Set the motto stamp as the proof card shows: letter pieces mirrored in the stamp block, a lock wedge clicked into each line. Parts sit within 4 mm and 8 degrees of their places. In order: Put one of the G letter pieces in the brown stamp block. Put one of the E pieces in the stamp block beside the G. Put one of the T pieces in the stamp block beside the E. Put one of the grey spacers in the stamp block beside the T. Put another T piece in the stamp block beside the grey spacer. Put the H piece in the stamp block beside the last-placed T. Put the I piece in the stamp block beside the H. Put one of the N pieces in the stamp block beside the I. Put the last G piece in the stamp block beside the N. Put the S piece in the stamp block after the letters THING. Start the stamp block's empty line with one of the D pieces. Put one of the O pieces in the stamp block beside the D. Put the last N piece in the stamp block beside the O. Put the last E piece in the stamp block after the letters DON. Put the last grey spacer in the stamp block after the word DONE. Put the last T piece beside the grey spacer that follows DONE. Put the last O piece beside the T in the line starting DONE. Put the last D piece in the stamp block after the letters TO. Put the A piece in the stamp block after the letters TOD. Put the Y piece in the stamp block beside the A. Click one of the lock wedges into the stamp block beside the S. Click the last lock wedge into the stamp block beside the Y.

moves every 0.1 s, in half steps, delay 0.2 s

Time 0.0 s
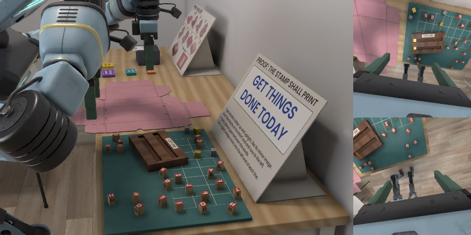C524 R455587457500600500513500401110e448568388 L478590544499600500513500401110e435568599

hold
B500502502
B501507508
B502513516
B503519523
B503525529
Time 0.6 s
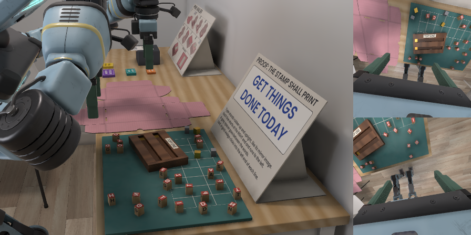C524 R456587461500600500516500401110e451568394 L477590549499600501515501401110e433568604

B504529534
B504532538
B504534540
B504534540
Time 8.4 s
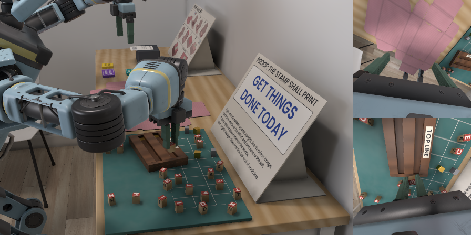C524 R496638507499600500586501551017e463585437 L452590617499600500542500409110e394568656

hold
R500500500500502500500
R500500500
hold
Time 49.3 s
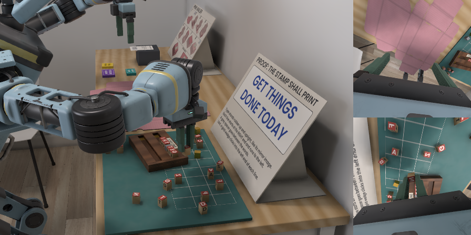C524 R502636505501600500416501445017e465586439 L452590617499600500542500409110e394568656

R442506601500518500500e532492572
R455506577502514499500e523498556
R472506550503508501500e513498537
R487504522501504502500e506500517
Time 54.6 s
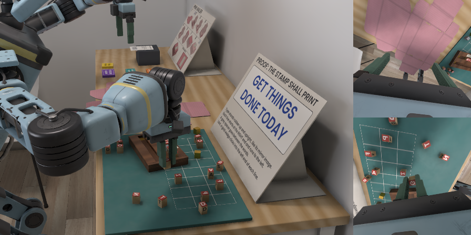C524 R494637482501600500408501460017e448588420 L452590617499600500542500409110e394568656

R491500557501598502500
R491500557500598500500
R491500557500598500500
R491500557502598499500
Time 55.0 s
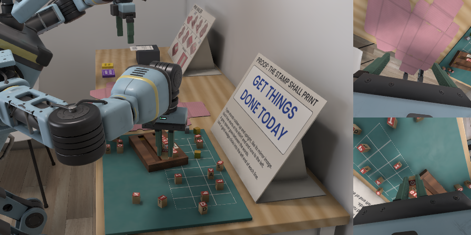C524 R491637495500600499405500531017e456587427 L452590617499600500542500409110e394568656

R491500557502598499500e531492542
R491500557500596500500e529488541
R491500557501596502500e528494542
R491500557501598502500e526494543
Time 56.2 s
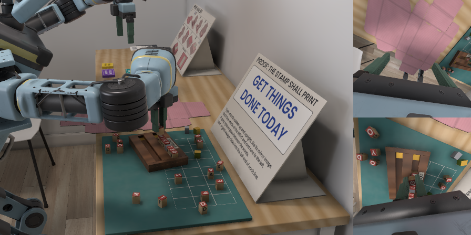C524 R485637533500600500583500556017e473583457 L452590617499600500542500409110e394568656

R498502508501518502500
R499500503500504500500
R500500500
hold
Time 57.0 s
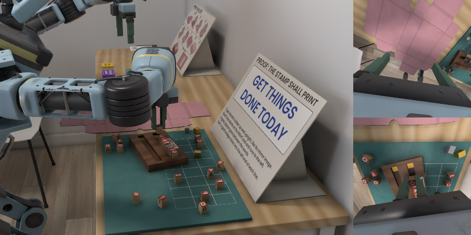C524 R485640536500600501591500540017e474584459 L452590617499600500542500409110e394568656

R504522495
R501514497
R500504500499500498513
R500500500
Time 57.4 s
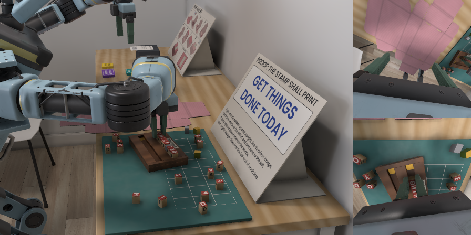C524 R485645535500600501591499540017e474587459 L452590617499600500542500409110e394568656

R502500499500500500500
hold
R500496500
R498486501
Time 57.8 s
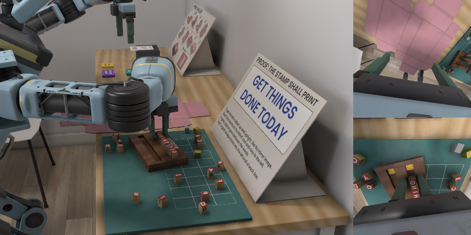C524 R485645535501600500591499540030e474587459 L452590617499600500542500409110e394568656

R505478497500498500500
R516474488500492500500
R536476471500484500500
R565486449500472500500
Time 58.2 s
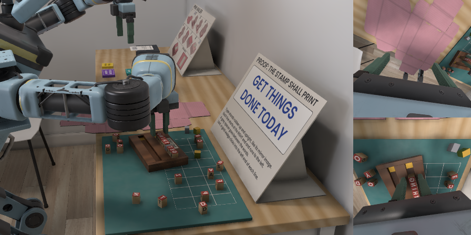C524 R487641534501600500590499543030e473585458 L452590617499600500542500409110e394568656

R588498430500462500500
R597502422500456500500e487498468
R601500420500454500500
R602500421499454498500
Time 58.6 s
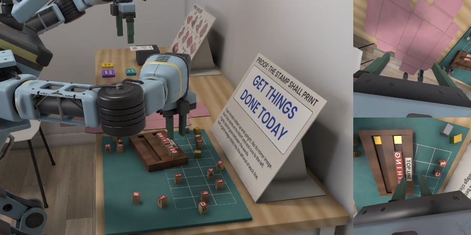C524 R504640520500600501576499565030e470585450 L452590617499600500542500409110e394568656

R597506424499456498500
R588512432499462498500
R566518448499470498500
R537520473502482499500
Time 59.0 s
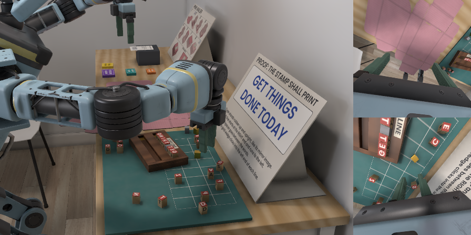C524 R525641503500600501551500586030e470586449 L452590617499600500542500409110e394568656

R515516491
R503508498499498498500
hold
hold
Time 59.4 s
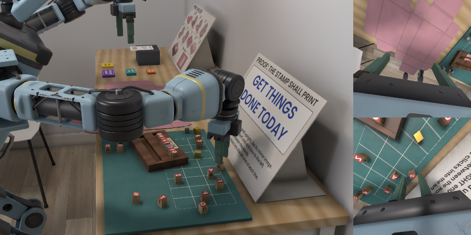C524 R530644499500600501544499590030e470588450 L452590617499600500542500409110e394568656

hold
R503514501500502500500
R504528502499504498500
R501528502
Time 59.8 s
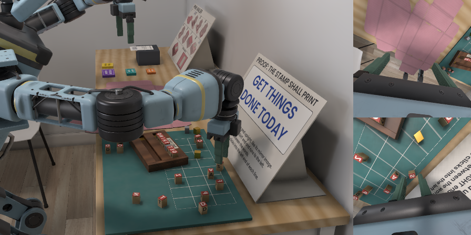C524 R531645499500600501544499590030e470588450 L452590617499600500542500409110e394568656

R500516500500500500484
R500506500
hold
hold
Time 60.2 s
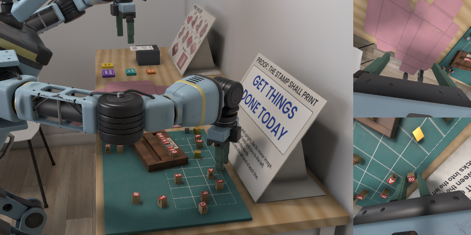C524 R531649499501600500545499589018e471590450 L452590617499600500542500409110e394568656

R500498500
R500478500
R498456501500498500500
R493442507500488500500
R482444516500472500500
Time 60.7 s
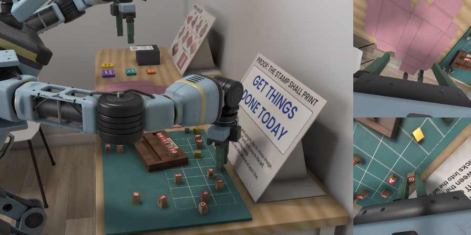C524 R531646500501600500545499589017e471588450 L452590617499600500542500409110e394568656

R464466529500446500500
R447490544500422500500e495490491
R438498552500410500500
R435500554500404500500
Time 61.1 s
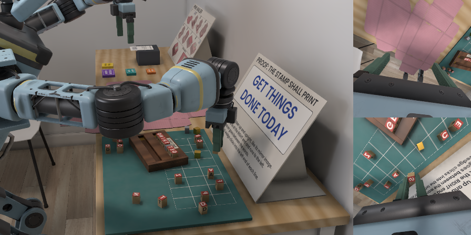C524 R525637504501600501515499599017e470585449 L452590617499600500542500409110e394568656

R433502555500402500500
R434500557500402500500
R436500556500404500500e507498515
R433500555500402500500e509494523
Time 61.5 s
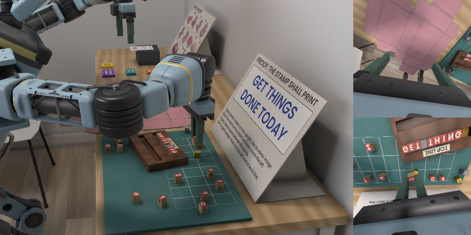C524 R510637517501600501445500583017e471585450 L452590617499600500542500409110e394568656

R433498555500402500500e511498529
R436498556501404502500e511494533
R436506553499404503500
R440506548500410500500
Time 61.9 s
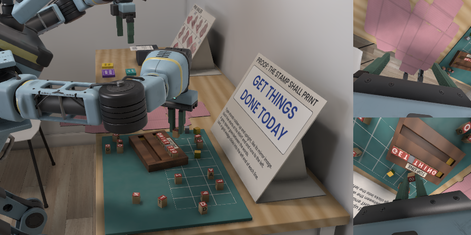C524 R496636529500600501403500523017e473584456 L452590617499600500542500409110e394568656

R455508537500434500500
R471506525500458500500
R486504511500478500500
R497502502501494502500
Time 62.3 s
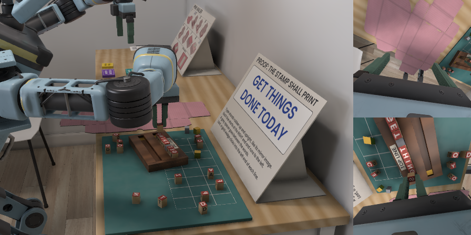C524 R484638539499600500406499465017e475585462 L452590617499600500542500409110e394569656

R500500500
hold
R500502500
R503516501501500497500
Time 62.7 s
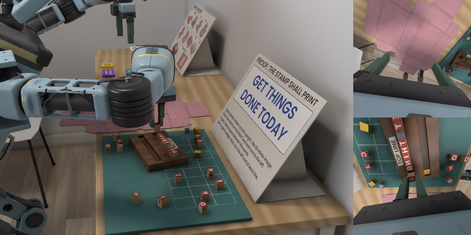C524 R483638540499600500408499460017e475585463 L452590617499600500542500409110e394569656

R503530501500500496500
R502532496
R501528495
R502518496
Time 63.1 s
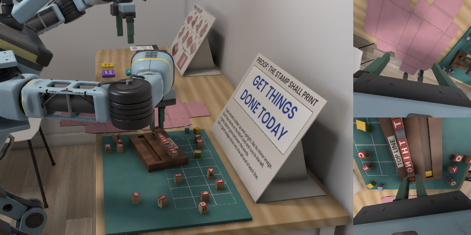C524 R484643539501600500408501460017e475588462 L452590617499600500542500409110e394569656

R502506499500500500513
hold
hold
hold
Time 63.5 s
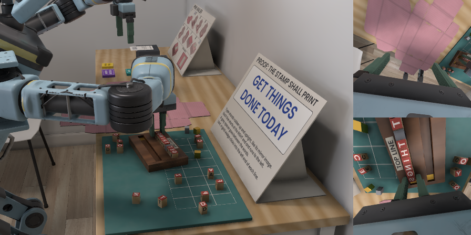C524 R484645539501600500408501460030e475589462 L452590617499600500542500409110e394569656

R500498500
R500488500
R501478497500502500500
R503474486500508500500
R512476469500516500500
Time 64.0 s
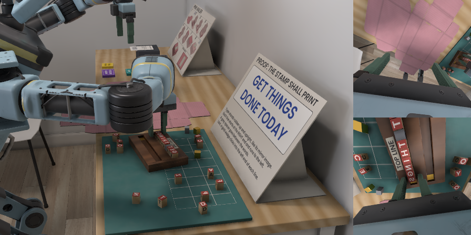C524 R484644539501600500408501460030e475588462 L452590617499600500542500409110e394569656

R524486439500532500500e483488445
R535494411500546500500
R541498395500554500500
R543500390500558500500
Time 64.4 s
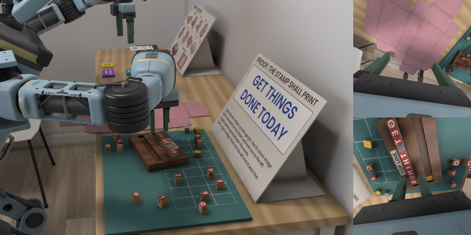C524 R488640529501600500402501478030e471586450 L452590617499600500542500409110e394569656

R543502387500558500500
R543502387500558500500
R543500390498558501500e455500438
R543500390498558501500e460494450
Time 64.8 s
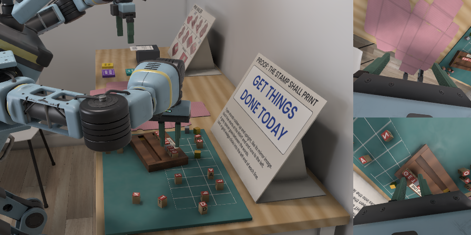C524 R497640504501600500402501521030e461588433 L452590617499600500542500409110e394569656

R543500390500558500500
R543500390500558500500
R543500390499558498500
R542502392499556498500
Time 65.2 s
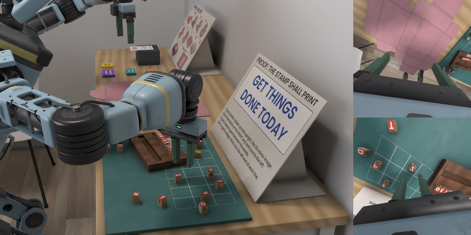C524 R506640479500600500422500562030e452588423 L452590617499600500542500409110e394569656

R538508404498550501500
R531518420498542501500
R519520451499526498500
R508518479499510498500
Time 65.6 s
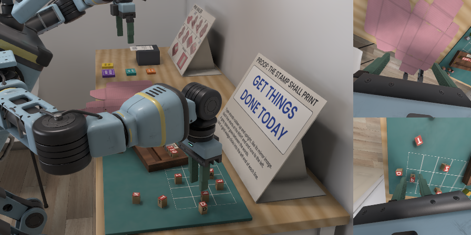C524 R515641457500600499453500588030e448589419 L452590617499600500542500409110e394569656

R503510493
R502504499500500500500
R501500502
hold
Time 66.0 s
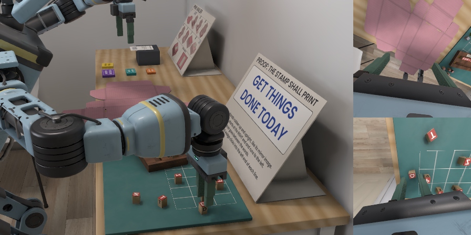C524 R517644452500600499460501592030e447589418 L452590617499600500542500409110e394569656

hold
hold
R497518502502500499500
R495534503502502499500
R497530502
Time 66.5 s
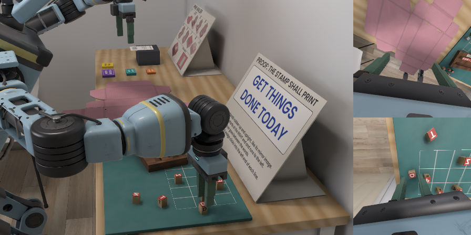C524 R517645452501600500460501592030e447590418 L452590617499600500542500409110e394569656

R500516500502500499484
hold
R500502500500500500500
hold
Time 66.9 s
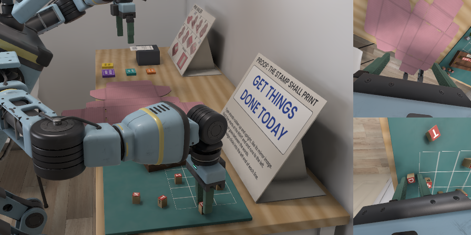C524 R516650452501600501461500592018e446590418 L452590617499600500542500409110e394569656

R500496500
R500478500
R498454501500498500500
R491440512500488500500
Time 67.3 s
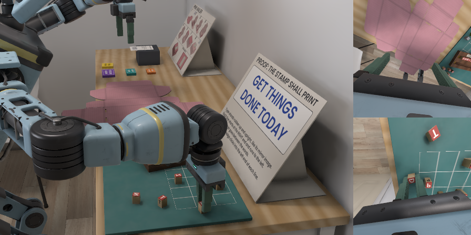C524 R516648453501600500461500592017e446590418 L452590617499600500542500409110e394569656

R483440529500474500500
R466464556500450500500
R451488581500428500500e507492503
R443500595498416501500e513494511
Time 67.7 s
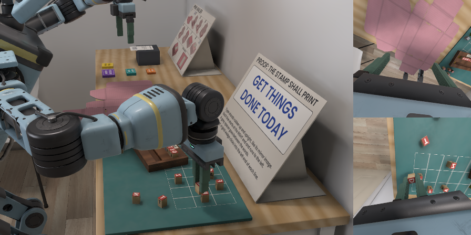C524 R512636460501600501442500581017e446589418 L452590617499600500542500409110e394569656

R440500602500410500500e519496516
R439502603501408502500e525496522
R440500602501410502500e532492530
R441504599500412500500
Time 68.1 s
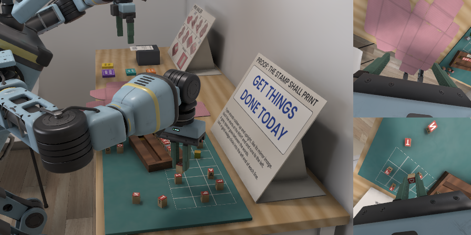C524 R499636482501600501404500527017e450587421 L452590617499600500542500409110e394569656

R444506593500418500500
R457506571501438502500
R473506544501460502500
R487504522501480502500
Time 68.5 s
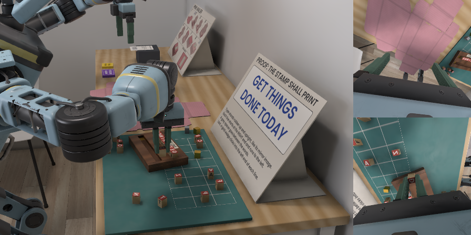C524 R488637501500600501405500468017e458587429 L452590617499600500542500409110e394569656

hold
hold
hold
R502518499499502498500
R502534499498502497500
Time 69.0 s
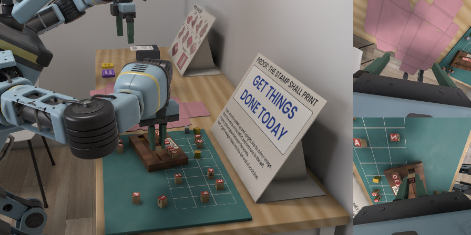C524 R486638504499600501409500459017e459587431 L452590617499600500542500409110e394569656

R502534496
R501526495501500497500
R502516496
R501512497500500500514
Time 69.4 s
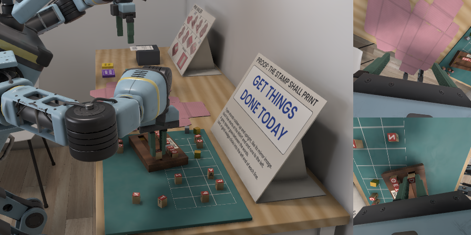C524 R486644503501600500408501460018e459589430 L452590617499600500542500409110e394569656

R502504499500500500511
R500498500500500500500
R500498500
R500498500
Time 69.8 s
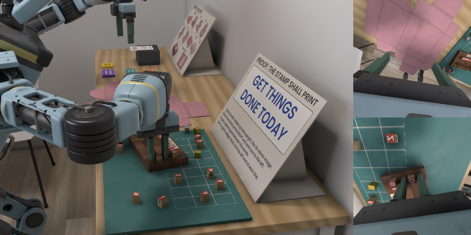C524 R487646503501600500408501460029e459589430 L452590617499600500542500409110e394569656

R500490500
R498480501
R488474507500504500500
R474474518500510500500
